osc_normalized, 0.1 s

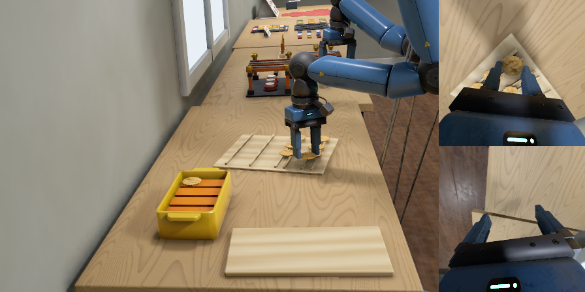R 332 -345 160, 11 -6 -99, 72 70 4, 94. L 275 198 49, 0 0 -100, 73 69 0, 43. Base. Camera -137 1526 568, 42 -84 -33, -90 -42 -7

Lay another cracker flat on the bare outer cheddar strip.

[0.000, 0.000, 0.000, 0.000, 0.000, 0.000, -1.00, 0.002, -0.002, 0.003, 0.000, 0.000, 0.000, 0.10, 0.000, 0.000, 0.000]
